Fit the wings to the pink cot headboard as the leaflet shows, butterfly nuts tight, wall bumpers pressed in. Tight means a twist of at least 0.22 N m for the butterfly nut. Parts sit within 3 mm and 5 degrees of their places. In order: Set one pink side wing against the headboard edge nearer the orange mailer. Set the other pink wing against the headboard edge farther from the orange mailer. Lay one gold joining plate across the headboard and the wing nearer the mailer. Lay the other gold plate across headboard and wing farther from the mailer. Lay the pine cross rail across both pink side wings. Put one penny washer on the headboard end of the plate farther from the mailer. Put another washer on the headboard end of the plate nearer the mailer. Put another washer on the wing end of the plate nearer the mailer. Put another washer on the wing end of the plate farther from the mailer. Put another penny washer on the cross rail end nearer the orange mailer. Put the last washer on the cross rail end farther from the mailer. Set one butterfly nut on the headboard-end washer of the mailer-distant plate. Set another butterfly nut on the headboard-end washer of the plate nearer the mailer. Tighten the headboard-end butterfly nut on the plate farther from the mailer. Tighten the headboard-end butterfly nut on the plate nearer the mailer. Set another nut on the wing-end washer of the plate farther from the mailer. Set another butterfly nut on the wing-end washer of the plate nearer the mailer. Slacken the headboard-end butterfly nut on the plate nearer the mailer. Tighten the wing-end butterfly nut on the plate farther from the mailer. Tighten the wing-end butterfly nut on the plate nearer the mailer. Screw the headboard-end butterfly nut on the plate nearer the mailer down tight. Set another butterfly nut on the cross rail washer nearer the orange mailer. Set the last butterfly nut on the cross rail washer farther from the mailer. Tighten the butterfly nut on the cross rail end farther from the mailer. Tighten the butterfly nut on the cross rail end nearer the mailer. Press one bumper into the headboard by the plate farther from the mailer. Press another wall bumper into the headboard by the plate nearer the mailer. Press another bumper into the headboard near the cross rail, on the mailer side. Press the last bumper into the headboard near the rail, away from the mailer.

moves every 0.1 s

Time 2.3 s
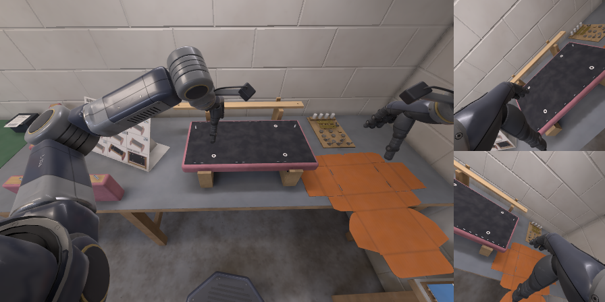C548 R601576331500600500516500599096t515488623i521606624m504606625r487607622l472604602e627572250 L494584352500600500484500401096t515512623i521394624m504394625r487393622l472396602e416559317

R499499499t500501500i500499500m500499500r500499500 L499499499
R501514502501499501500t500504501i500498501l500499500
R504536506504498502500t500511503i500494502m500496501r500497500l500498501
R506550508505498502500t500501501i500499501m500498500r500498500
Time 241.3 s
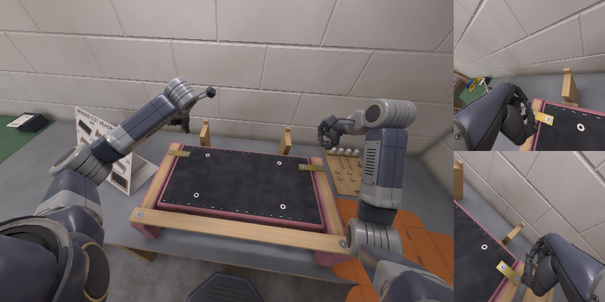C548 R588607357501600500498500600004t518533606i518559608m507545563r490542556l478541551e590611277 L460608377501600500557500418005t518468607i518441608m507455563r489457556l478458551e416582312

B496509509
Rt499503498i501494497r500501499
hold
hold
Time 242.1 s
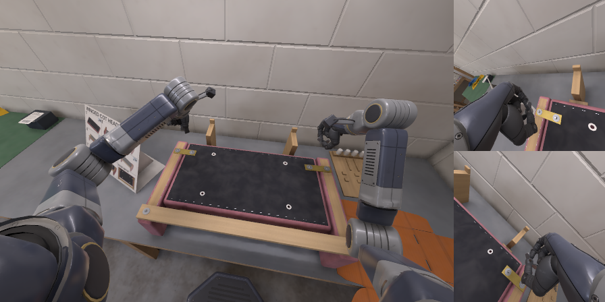C548 R587607356501600500498500600004t518533606i518559608m507545563r490543556l478541551e588611277 L460607376500600501557500418005t517468607i518441608m507455563r489457556l478458551e414582311

hold
hold
R502513499500503500500 L501510500500493500500
R502526499500507500500 L501521500500485500500
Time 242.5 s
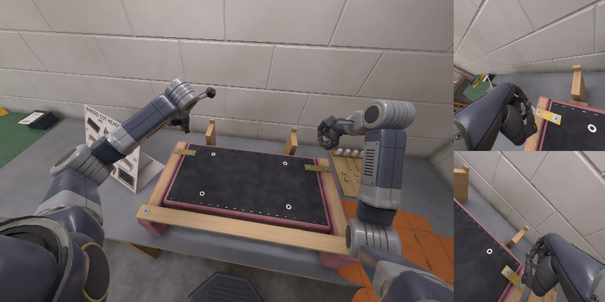C549 R587610357500600500500500600004t518533606i518559608m507545563r490543556l478541551e587612276 L459609377500600500560500420005t517468607i518441608m507455563r489457556l478458551e415583312

R503532499500508500500 L502525500500483500500
R503532500500508500500 L502524501501483500500
R503532500500508500500 L502525501501483500500
R503531500501508500500 L502525501500484500500e516507504
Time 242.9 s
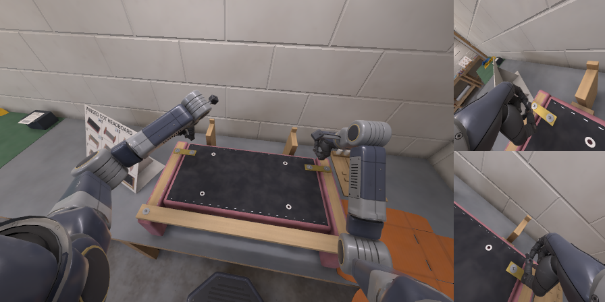C549 R589624357500600499512501599004t518533606i518559608m507545563r490543556l478541551e582619269 L460621377500600501579500439005t517468607i518441608m507455563r489457556l478458551e422589313

R503530500501508500500 L502524501500484500500
R503529499500508499500 L502524500500483500500
R502523499500506499500 L502525501500483500500
R501516499500503500500 L502524501500484500500
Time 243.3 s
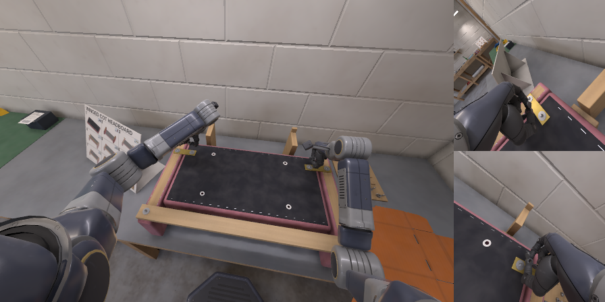C549 R590637357501600500523500597004t518533606i518559608m507545563r490543556l478541551e578623264 L461632378500600500592500461005t517468607i518441608m507455563r489457556l478458551e430592314

R500511499 L502520500500489500500
R500507499 L501516500501494500500
R500505499 L499512499501497500500
R499505499 L499508499
